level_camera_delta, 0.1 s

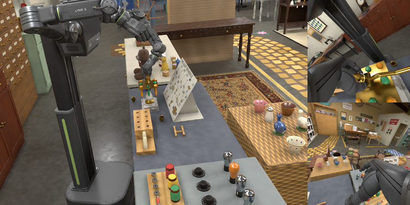R -55 338 1225, 28 87 39, 81 0 -58, 53, tips 12 -5 104, 12 84 105, 5 37 62, -8 34 55, -18 33 50. L -92 741 1807, 1 100 -1, 88 0 48, 18, tips 13 -23 104, 20 -55 105, 5 -54 104, -9 -36 47, -18 -35 42. Base. Camera 961, -3 46 89, 100 7 0

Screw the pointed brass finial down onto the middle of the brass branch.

R500500500500500500501t500500500i499499500m500500499l500500499 L499500499501579500485t502476491i498512496m500509496r500500500l501501501 B500500500
